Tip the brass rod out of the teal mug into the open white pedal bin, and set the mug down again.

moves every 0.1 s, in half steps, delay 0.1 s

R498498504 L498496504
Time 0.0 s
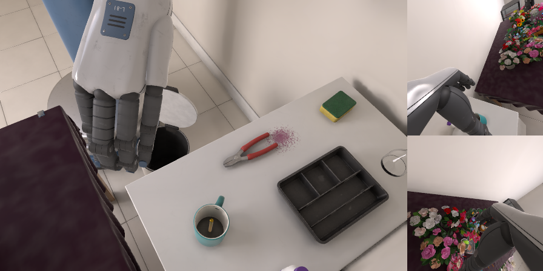C561 R331599280500600500476500403137t521485675i530648677m506649678r482650673l460647646e249531383 L475597312500600501525499597136t521515675i530352677m506351678r482350673l460353646e525596423

L504502505498498504500t500497501i500503501m500504500r500504500l500503501
L512512506496494508500t500493501i500507501m500507500r500507500l500505503
L523526508493488515500t500490501i500510501m500510500r500510500l500507504
L531534509493484520500t500494500i500505500m500505500r500505500
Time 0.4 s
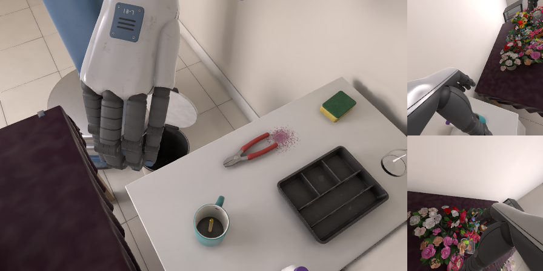C561 R331599280500600500476500403137t521485675i530648677m506649678r482650673l460647646e249531383 L476599313496600499522502598131t521510677i530358678m506356678r482356673l460356648e523600425

L538544512491480524500t500495500i500504500m500505500r500505500l500502501
L543550511492478526500t500499500i500501500m500501500r500504500l500502501
L543552511490478527500t500492501i500504500m500503500r500504500l500502501
L544554510490478527500t500498500i500501500r500501500l500499500
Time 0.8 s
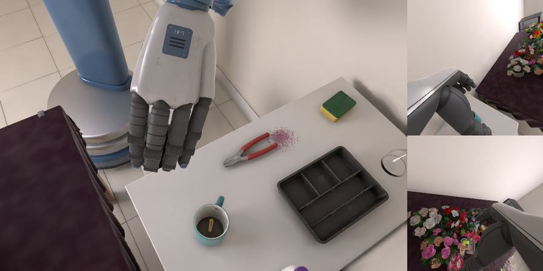C561 R331599281500600500476500403137t521485675i530648677m506649678r482650673l460647646e249531383 L484608314478597490506511599120t522504677i530363678m506362678r482363673l460361650e515619434

L544554510490476527500t500498500m500501500r500501500l500501500
L541554509490476527500t500493500i500503500m500503500
L541554509488478528500t500501500i500501500m500502500
L541554509488478528500m500501500
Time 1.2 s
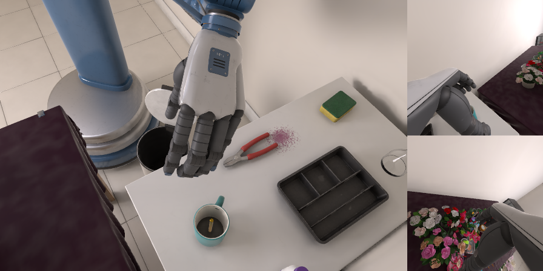C561 R331599281500600500476500403137t521485675i530648677m506649678r482650673l460647646e249531383 L491618314463591480489518598114t522499677i530365678m506364678r482364673l461366652e502635444

L541554509490476527500l499496498
L540554508490476527500
L539556506488478528500
L538556504488478528500
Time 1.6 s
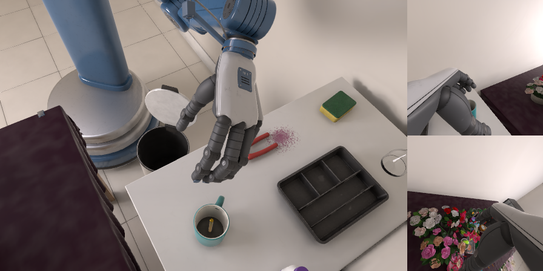C561 R331599281500600500476500403137t521485675i530648677m506649678r482650673l460647646e249531383 L499629315450579466469521593115t521502677i530365678m506365678r482364673l462368653e489647451

L538556504490476527500
L538556504490476527500
L538556504488476528500
L537556503490476530500
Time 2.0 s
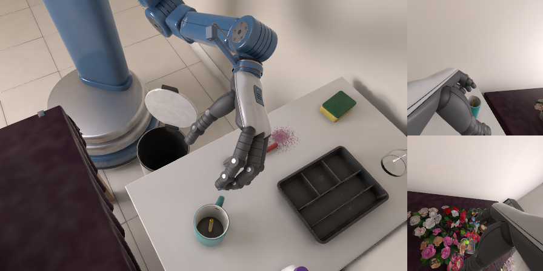C561 R331599280500600500476500403137t521485675i530648677m506649678r482650673l460647646e249531383 L508642315441562449448519583115t521502677i530365678m506365678r482364673l462368653e475656454

L537556503491476529500
L534556502490476527500
L533558501488476528500
L533556498488476528500
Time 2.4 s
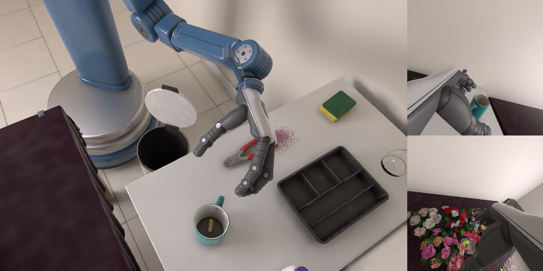C561 R331599280500600500476500403137t521485675i530648677m506649678r482650673l460647646e249531383 L516653314439545435432512572115t521502677i530365678m506365678r482364673l462368653e463661454

L530552498489478525500
L526544498491482521500e457510472
L519534499495484516500
L513520498497488512500
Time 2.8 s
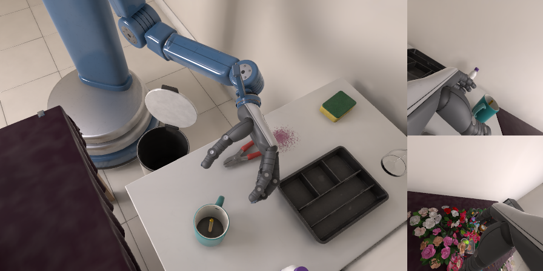C561 R331599280500600500476500403137t521485675i530648677m506649678r482650673l460647646e249531383 L522663313442530425422504562115t521502677i530365678m506365678r482364673l462368653e452664450

L506510501
L502502503500498503500
L501496502
hold
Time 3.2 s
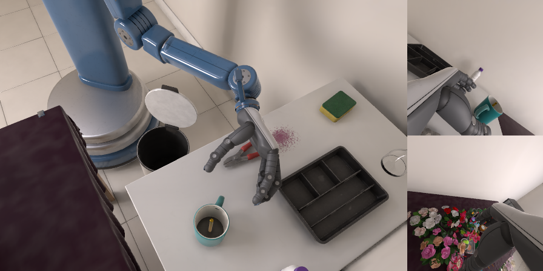C561 R331599281500600500476500403137t521485675i530648677m506649678r482650673l460647646e250531383 L524666312444525421418500558115t521502677i530365678m506365678r482364673l462368653e449665448

hold
hold
hold
L498492504
hold
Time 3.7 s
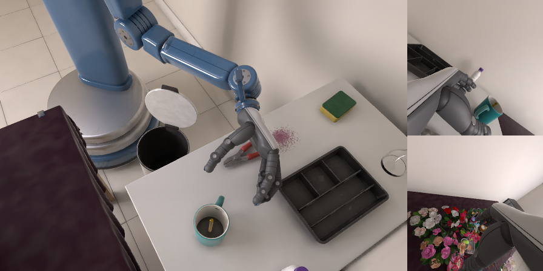C561 R331599280500600500476500403137t521485675i530648677m506649678r482650673l460647646e250531383 L524666312444525421418500558115t521502677i530365678m506365678r482364673l462368653e449665448

L498494504
hold
hold
L494502485m500501500r500502500l499503501
L487506465t500496500i500504500m500505500r500505500l499504502
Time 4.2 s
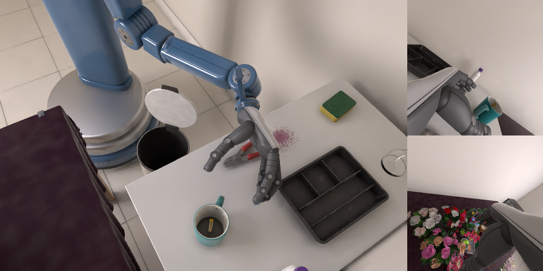C561 R331599281500600500476500403137t521485675i530648677m506649678r482650673l460647646e250531383 L524665312444525421418500558115t521502677i530365678m506365678r482364673l462369653e449665448

L475506446t500493500i500507500m500508500r500508500
L467504438t500490500i500510500m500505500r500505500
L460506435t500497500i500504500m500505500r500505500
L460504438t500497500i500504500m500505500r500504500
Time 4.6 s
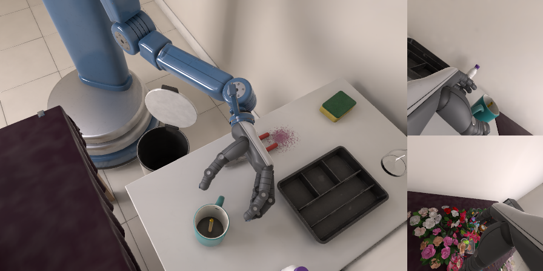C561 R331599280500600500476500403137t521485675i530648677m506649678r482650673l460647646e250531383 L519667300444525421419500558099t522493677i530374678m506372678r482371672l461373655e448664442

R498496504 L464504447i500501500m500501500
L470502455t500490500i500505500m500501500e480496460
L478500469t500499500i500501500m500501500
L483498480t500498500i500501500m500502500
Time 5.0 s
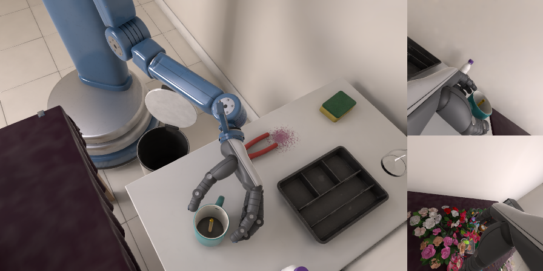C561 R331599280500600500476500403137t521485675i530648677m506649678r482650673l460647646e250531383 L512669289444525421419500558090t522488677i530377678m506375678r482375672l461372655e445664434

L491498491t500503500i500499500
hold
hold
hold
Lt500498500i500502500m500503500r500504500l500504500
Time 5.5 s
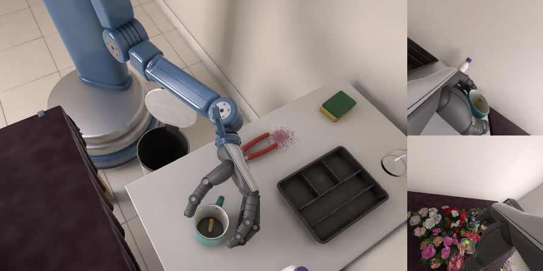C561 R331599280500600500476500403137t521485675i530648677m506649678r482650673l460647646e250531383 L511669287444525421418500558092t522490677i530377678m506376678r482375672l461372655e443664432

Lt500497500i500504500m500505500r500505500l500506500
Lm500505500r500505500l500505500
Lt500497500i500504500m500505500r500505500l500505500
Lt500497500i500504500m500505500r500505500l500505500
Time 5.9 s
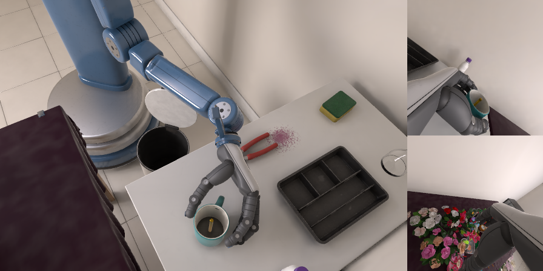C561 R331599280500600500476500403137t521485675i530648677m506649678r482650673l460647646e249531383 L511669287444525421418500558085t522488677i530381678m506381678r483380672l461379655e443664432

Lt500497500i500504500m500505500r500505500l500505500
L498496501t500497500i500505500m500505500r500505500l500505500
Lt500496500i500505500m500505500r500505500l500505500
Lt500496500i500505500m500505500r500505500l500505500
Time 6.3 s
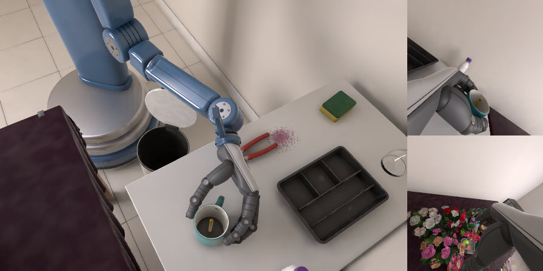C561 R331599280500600500476500403137t521485675i530648677m506649678r482650673l460647646e250531383 L511669287444525421418500558076t522484677i530386678m506388678r483387673l461386655e443664432

Lt500501500i500505500m500501500r500505500l500505500
Li500506500r499500500l500505500
Li500506500m500499500r500499500l500505500
Lt500494499i500502499m500502499r500501500l500501500
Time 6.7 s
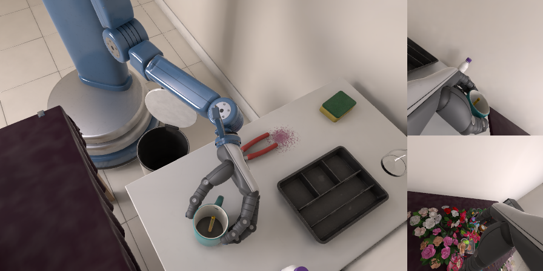C561 R331599280500600500476500403137t521485675i530648677m506649678r482650673l460647646e250531383 L511669287444525421418500558074t522486677i529392678m506389678r482390673l461393655e443664432

Lt501481498i500507498m500505499
Lt501471496i500512497m500508498r500503500
Lt501470496i500515498r500504499
Lt501470496i500517498m500510499l500501500
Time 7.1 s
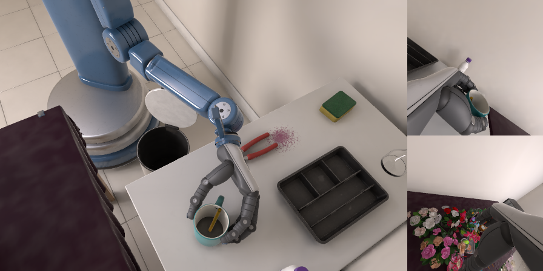C561 R331599280500600500476500403137t521485675i530648677m506649678r482650673l460647646e250531383 L511669287444525421418500558069t522482676i530392678m506390677r482390673l461393655e443664432

Ll500502500
Li499518497m500510498
Li499517497
hold
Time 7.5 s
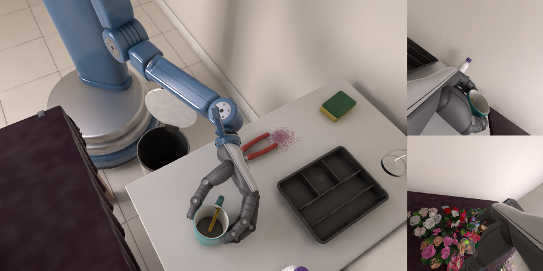C561 R331599280500600500476500403137t521485675i530648677m506649678r482650673l460647646e250531383 L511669287444525421418500558069t522482677i530393678m506391678r482391672l461395655e443664432

L499490506
L499478508
L495464521
L488450538
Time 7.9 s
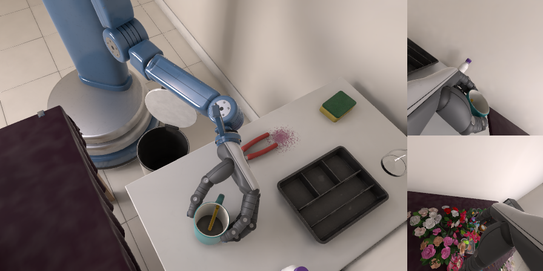C561 R331599280500600500476500403137t521485675i530648677m506649678r482650673l460647646e250531383 L511667288444525421418500558069t522482676i529393678m506391678r482391672l461395655e443664432

L479448563500498500500
L469452582499496498500
L461462596499494498500
L457474601498492501500e430514566
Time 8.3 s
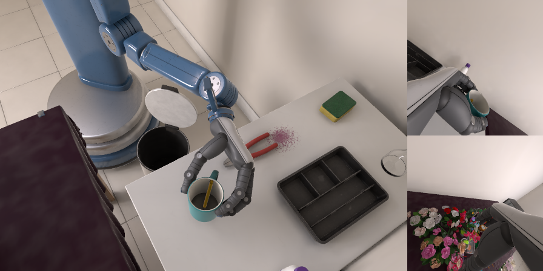C561 R331599281500600500476500403137t521485675i530648677m506649678r482650673l460647646e249531383 L506658302447526419416500555069t521482676i529393678m506391678r482391672l461395655e438666442

L456484602498490501500e438510585
L454490600500490500500e469502624
L457494601503492500500e501490650
L456498602508494501500e517478656
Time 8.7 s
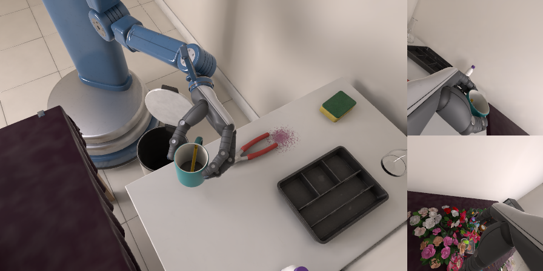C561 R331599280500600501476501403137t521485675i530648677m506649678r482650673l460647646e250531383 L498655322455527415412500547069t522482676i529393678m506391678r482391672l461395655e425668462

L457502601515498497500e529468655
L459506597518500487500e541458648
L462510587521502477500e550450637
L467514576520506473500e553446620
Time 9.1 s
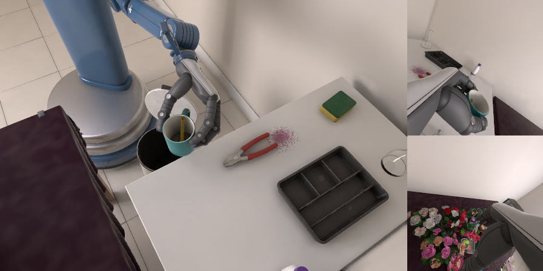C561 R331599281500600500476500403137t521485675i530648677m506649678r482650673l460647646e250531383 L490657342460540417410500544069t522482676i529393678m506391678r482391672l461395655e428662494

L473518564518508470500e554446601
L478524558519508469500e554446587
L482532553519508469500e553446575
L485538548519508469500e548450562
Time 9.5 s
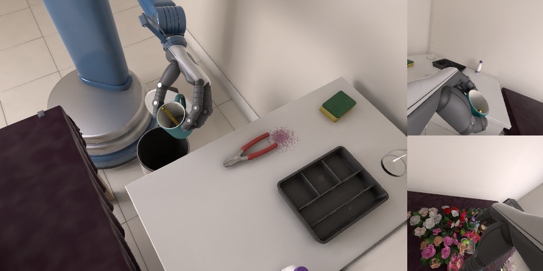C561 R331599281500600500476500403137t521485675i530648677m506649678r482650673l460647646e250531383 L486662354467557424412512547069t522482676i529393678m506391678r482391672l461395655e436651516

L488546541520510470500
L492550536520512470500
L494554529520512473500
L496556525520514473500
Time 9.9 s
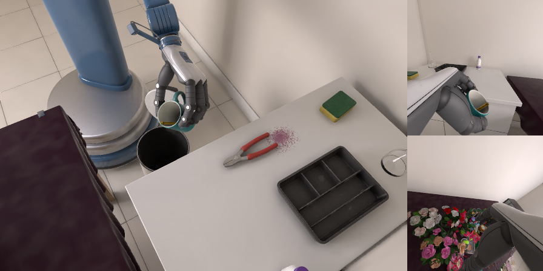C561 R331599280500600500476500403137t521485675i530648677m506649678r482650673l460647646e250531383 L484675364479575437421525556069t522482676i529393678m506391678r482391672l461395655e441644526

L497556522521516475500
L498560524521518475500
L496562525518518477500
L492566530513516481500
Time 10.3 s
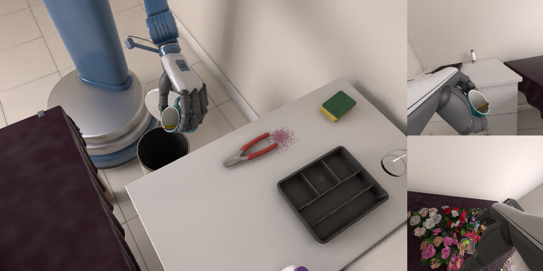C561 R331599280500600500476500403137t521485675i530648677m506649678r482650673l460647646e250531383 L484686369486585449432529567069t522482677i529393678m506391678r482391672l461395655e446640529

L490560530509512486500
L491548529507506492500
L493528520
L497510512
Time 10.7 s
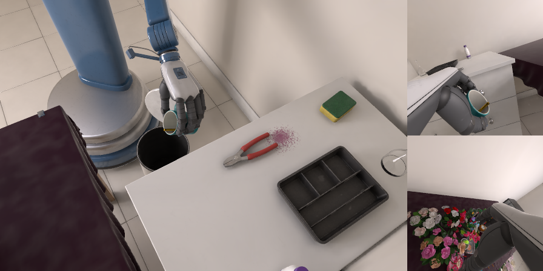C561 R331599280500600500476500403137t521485675i530648677m506649678r482650673l460647646e250531383 L482701375492590456441531575069t522482677i529393678m506391678r482391672l461395655e447638532

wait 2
Lt500470495
L498496501
L498496501500500497500
L498498501
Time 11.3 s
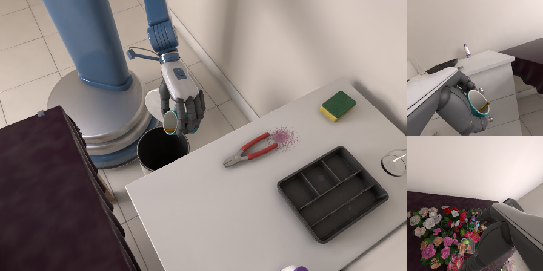C561 R331599280500600500476500403137t521485675i530648677m506649678r482650673l460647646e250531383 L482702376491590456441530575069t522482676i529393678m506391678r482391672l461395655e447637532

hold
hold
hold
L498512511501508492500
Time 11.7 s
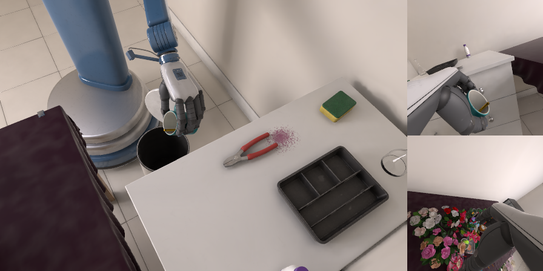C561 R331599280500600500476500403137t521485675i530648677m506649678r482650673l460647646e250531383 L482702376492590457441531575069t522482676i529393678m506391678r482391672l461395655e446638532

L497528520503514483500
L497542527504520475500
L493544528504522472500
L491546529506524471500
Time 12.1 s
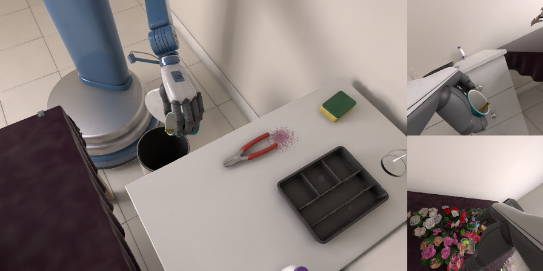C561 R331599280500600500476500403137t521485675i530648677m506649678r482650673l460647646e250531383 L482708379498591458451535580069t522482676i529393678m506391678r482391672l461395655e449635534

L487544529504524472500
L486542528504524472500
L484540526506524471500
L485540523507524472500
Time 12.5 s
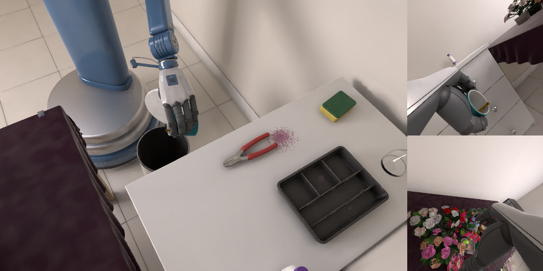C561 R331599280500600500476500403137t521485675i530648677m506649678r482650673l460647646e250531383 L481718385510591460474541588069t522482676i529393678m506391678r482391672l461395655e450633536

L483538525507524472500
L484536526504524472500
L484534526504524472500
L485532523506524471500
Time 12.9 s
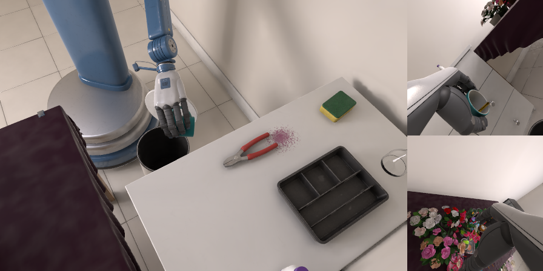C561 R331599280500600500476500403137t521485675i530648677m506649678r482650673l460647646e250531383 L478727390522590461499540592069t522482676i529393678m506391678r482391672l461395655e451632536

L485532523506524471500
L485532523507524472500
L488530524507524472500
L489526523504524472500
